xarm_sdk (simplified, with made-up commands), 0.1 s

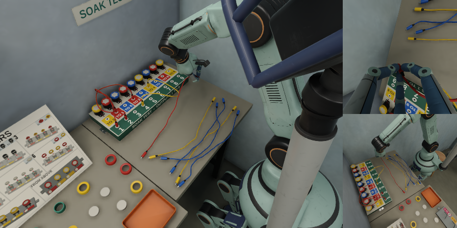R 421 -167 134, -14 -49 -86, 23 83 -51, 6, tips 0 -10 146, 10 6 146, -10 6 146. Base. Camera -1 489 781, 43 -49 -76, -77 -64 -3
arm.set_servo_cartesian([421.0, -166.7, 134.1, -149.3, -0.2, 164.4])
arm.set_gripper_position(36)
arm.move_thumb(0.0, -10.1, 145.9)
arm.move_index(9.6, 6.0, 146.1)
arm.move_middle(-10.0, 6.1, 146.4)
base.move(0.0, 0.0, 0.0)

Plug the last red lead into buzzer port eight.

arm.set_servo_cartesian([456.1, -165.7, 171.0, -158.8, -0.7, 164.4])
arm.set_gripper_position(0)
arm.move_thumb(0.0, 3.6, 138.4)
arm.move_index(-11.3, -2.2, 133.1)
arm.move_middle(11.1, -3.9, 132.9)
base.move(0.1, 0.0, 0.0)
